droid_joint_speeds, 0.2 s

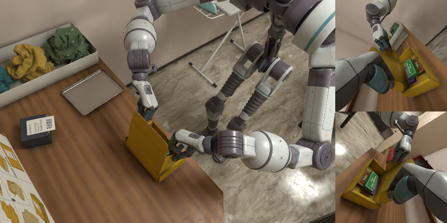R joints 69 45 -56 107 71 -47 -43, 730 -69 955, 47 11 -88, 9 98 17, 0, tips 22 50 152, 26 66 154, 9 55 80. L joints 50 37 -25 108 67 -64 -54, 727 136 957, 47 -10 -88, -14 97 -19, 0, tips 19 -46 152, 26 -62 153, 9 -56 78. Torso joints 495. Base. Camera 1103 406 1895, -43 -38 -82, -76 64 10

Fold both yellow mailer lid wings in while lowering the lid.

[-0.35, -0.02, 0.16, 0.27, -0.93, 0.28, 0.97, 1.00, 0.000, 0.000, 0.000, 0.000, 0.000, 0.000, 0.000, 0.005, -0.004, -0.35, -0.09, 0.13, 0.28, -0.58, 0.40, 0.54, 1.00, 0.006, -0.002, -0.003, 0.000, 0.000, 0.000, 0.000, 0.000, 0.000, 0.000, 0.000, 0.000, 0.00]
